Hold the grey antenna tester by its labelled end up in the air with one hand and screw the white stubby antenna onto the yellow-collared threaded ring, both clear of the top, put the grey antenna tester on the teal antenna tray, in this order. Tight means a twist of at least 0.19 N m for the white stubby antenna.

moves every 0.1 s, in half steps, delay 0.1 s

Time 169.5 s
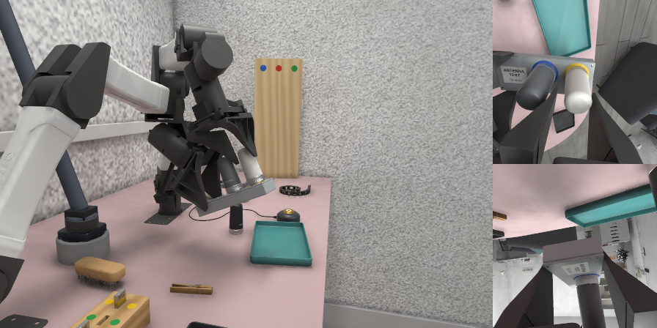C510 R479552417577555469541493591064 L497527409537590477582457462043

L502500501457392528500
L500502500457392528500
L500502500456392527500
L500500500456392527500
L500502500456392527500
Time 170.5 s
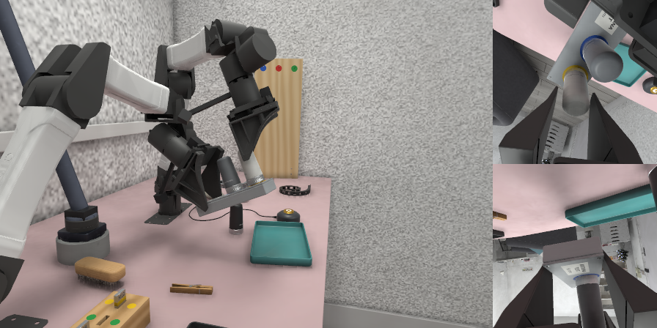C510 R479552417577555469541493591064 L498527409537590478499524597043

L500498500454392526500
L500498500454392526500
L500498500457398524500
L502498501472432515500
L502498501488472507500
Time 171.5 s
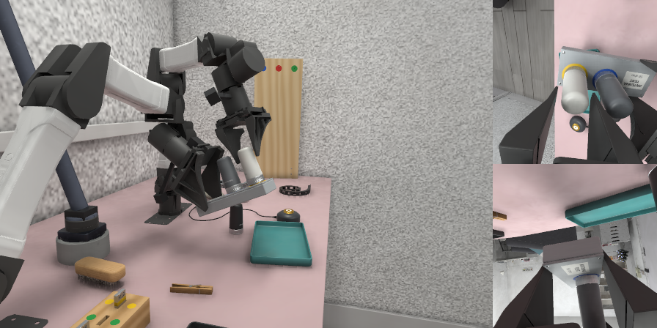C510 R479552417577555469541493591064 L498527409537590478418543539034

L498498499533582478490
L499498497542606474490
L497498496544610473490
L499498497544610473500
L499498497544612473500
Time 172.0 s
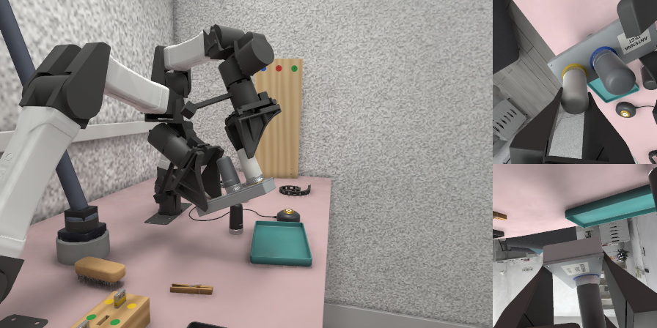C510 R479552417578555469541493591064 L498527410537590478476532591031

L497498496544610473500
L497498496544608473500
L497498496544610473500
L497498496544610473500
L497498496546610474500
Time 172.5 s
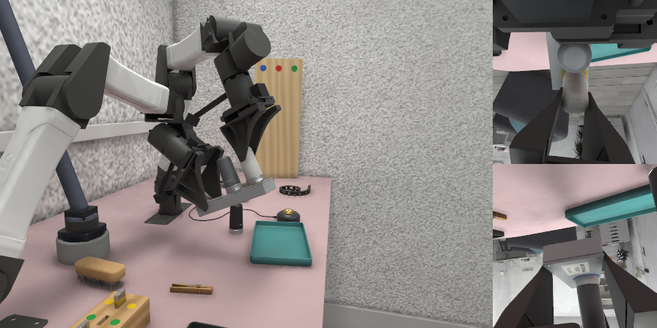C510 R479552417578555469541494591064 L498527410538590478565491575031

L496498498546608474500
L496498498544608473500
L496500498544608473500
L498500499544608473500
L497500501544602475500
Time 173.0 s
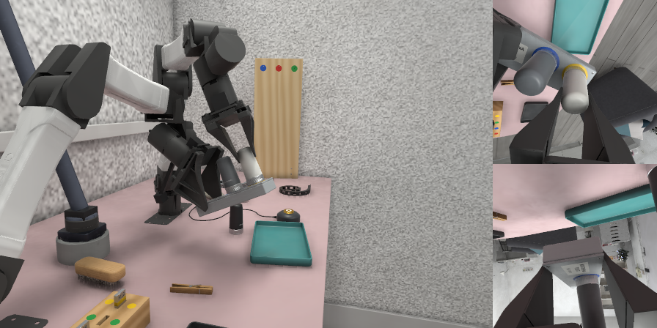C510 R479552417578555469541493591064 L498527409537590477590459484031

L497500501528568483500
L497500501512528493500
hold
hold
L497500501501502498512
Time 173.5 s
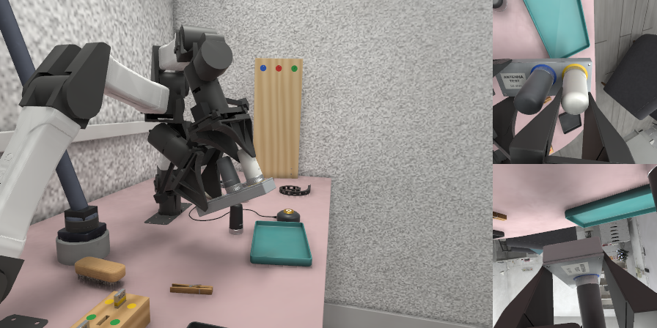C510 R479552417578555469541493591064 L498527409537590477572457445031

hold
hold
hold
L500498500491478505500
L500498500475438515500
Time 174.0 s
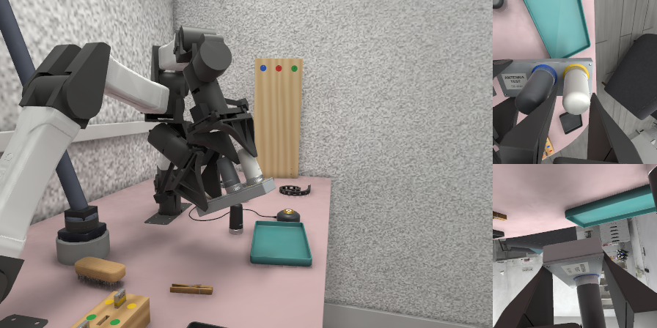C510 R479552417578555469541493591064 L498528409537590477572457446043

L499496497461408521500
L502498501456396525500
L502502501456392527500
L500502500455392529500
L498502499455392529500
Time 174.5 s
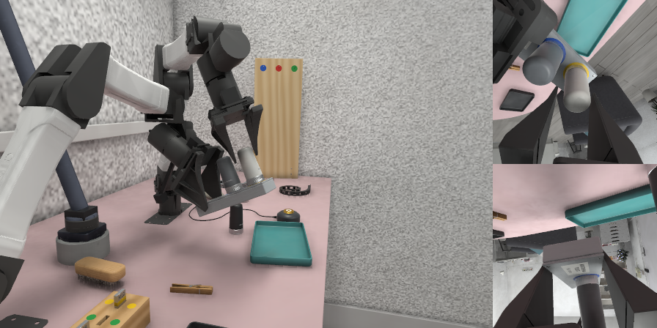C510 R479552417578555469541493591064 L498527409538590477590469530043

L500500500455392529500
L501500498456392527500
L500500500456392527500
L497498501456394527500
L499496502454394526500
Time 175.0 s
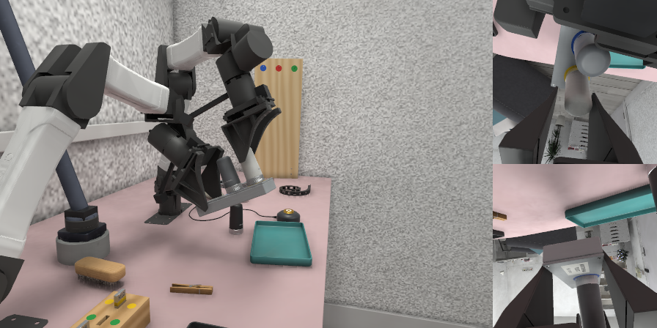C510 R479552417577555469541493591064 L498528409538590478528511595043

L500496500454392526500
L500498500454390526500
L501498498454392526500
L500498500454394526500
L500498500463414522500
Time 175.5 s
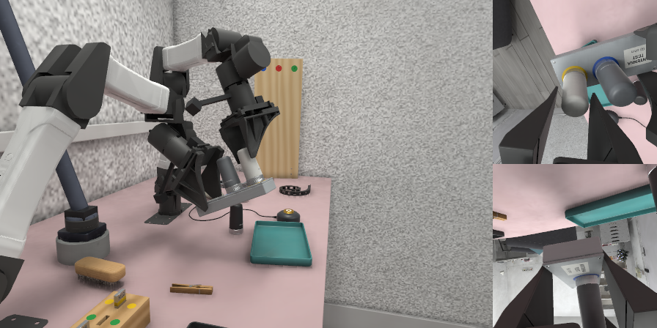C510 R479552417577555469541493591064 L497527409537590478439542567043

L500498500479454512500
L503498499492486503500
hold
hold
L496498500498500499460
L497498501502506496460
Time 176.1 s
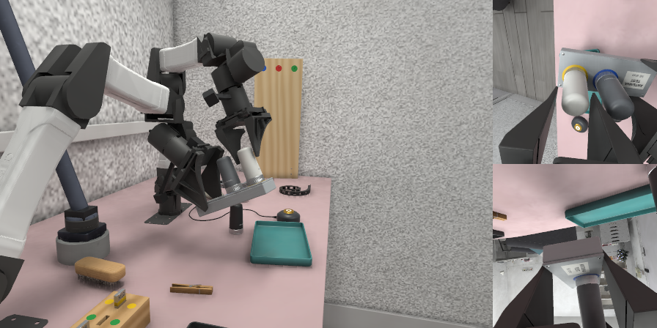C510 R479552417577555469541493591064 L498527409537590478419543541043

L497498501514536489461
L498498499528570480500
L498498499536592476500
L498498499541596475500
L499498497541598475500
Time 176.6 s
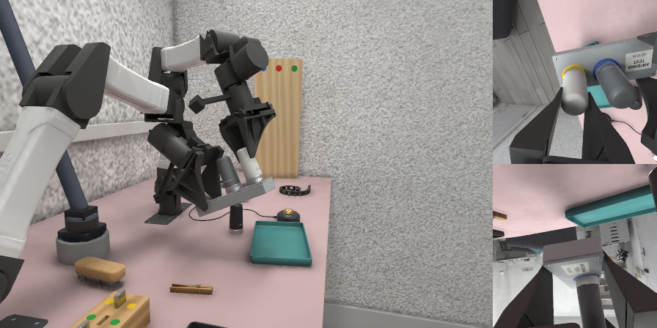C510 R479552417577555469541494591064 L497527410538590477446541573031

L501496498541596475500
L498496499538596476500
L498496499538594476500
L498496499539594475500
L498496499541596475500
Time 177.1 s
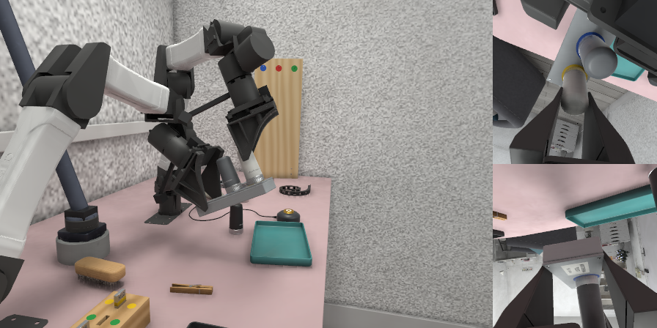C510 R479552417577555469541494591064 L498528410538590477527513596031

L496496498540596477500
L496496498540594477500
L496496498535584479500
L496496498531574482500
L496498500524558487500
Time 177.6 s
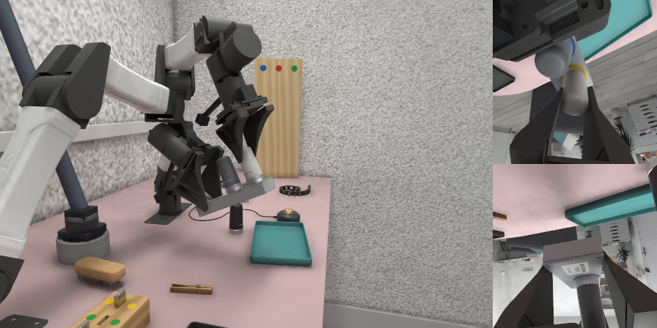C510 R479552417578555469542493591064 L498527410538590477584476548031

L494498504520548490500
L494500508519540494500
hold
L489500513
hold
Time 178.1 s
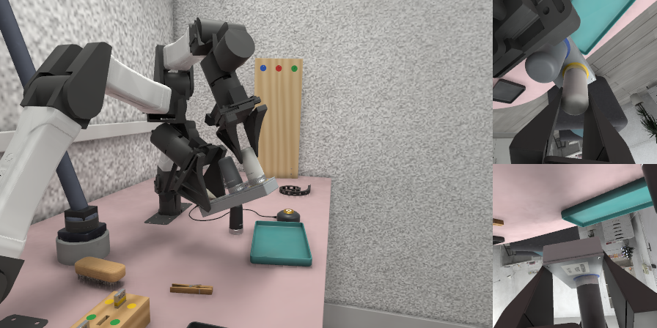C510 R481552418578555469544487589064 L499527408540588475589468532031

R504474491487492494500 L489500513517526497515
R509470495494496490500 L496500509510514498500
R514466498498498486500 L503502504503502499500
R513464500 L503502504499498502500
R512464499498498486500 L499500502
R514464498 L495488506
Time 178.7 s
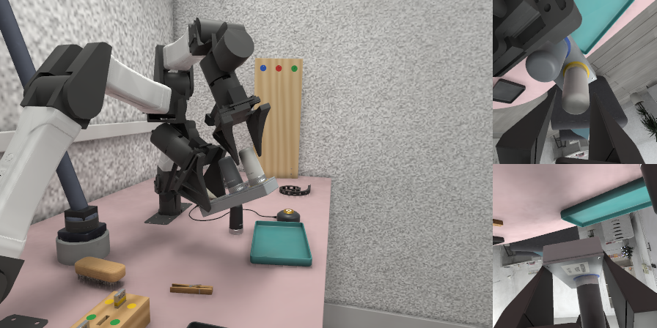C510 R481552419578555469544486589064 L499527408541588475589468533046

L489472513501502498500
L486452520496502498500
L485440531492504498500
R518466500499496488500 L497436547485508495500
R522468500499490493500 L510436563477510493500
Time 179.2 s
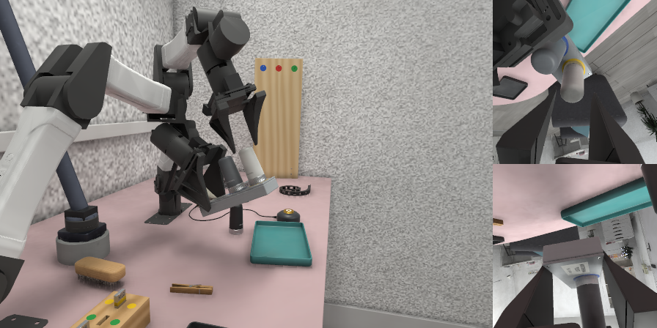C510 R481552418578555469544487589064 L497520411540588473589469532046

R528470502499484497500 L516438572473510491500
R536470500497480501500 L517440571472512489500
R543470499498476504500 L512442571472512489500
R546470498498474504500 L510444570473510487500
R546470498498472504500 L507448563476508486500
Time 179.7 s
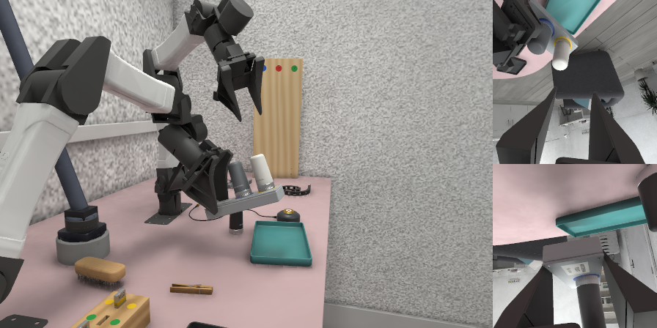C510 R484554419575563479531495595064 L500505428544576452589468532046

R547470499499472502500 L504456551479506488500
R547470499502470501500 L501474530486504491500
R549468500503468499500 L501488512
R550466502504468497500
R552462508504468495500
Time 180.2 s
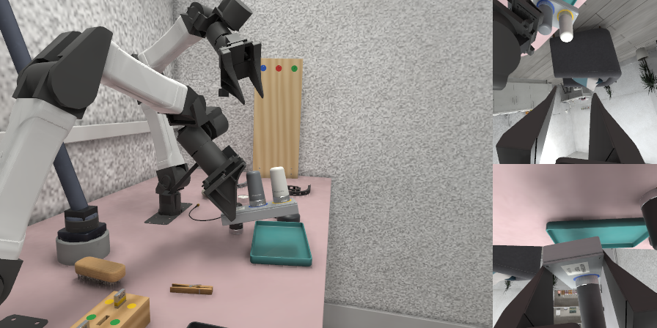C510 R491557418568573497502503600064 L502496439547565440588466533046

R550460511507468495500
R552458512508466493500
R553456515511466492500
R556454518511464492500
R554452522512464490500
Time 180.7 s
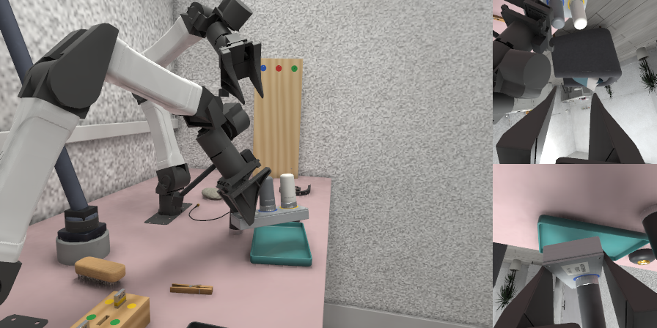C510 R498559417559580514470505595064 L502496439547565440588466533046

R555450525512464488500
R553452524513464486500
R553452524513462486500
R549454522511462486500
R549452524511460486500
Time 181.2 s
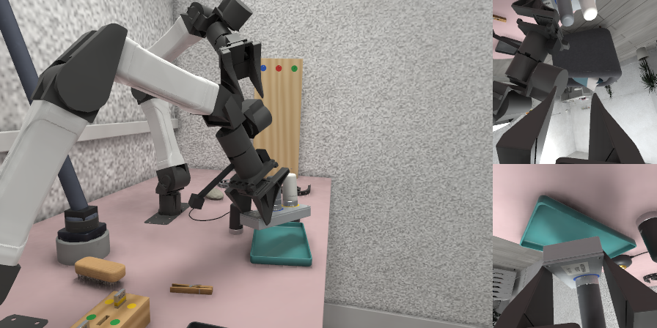C510 R504559417547582532440503580064 L502496439547565440588466533046

R549452524513460486500
R548454525516460486500
R544458524514460485500
R542462523514460485500
R541466520515460487500
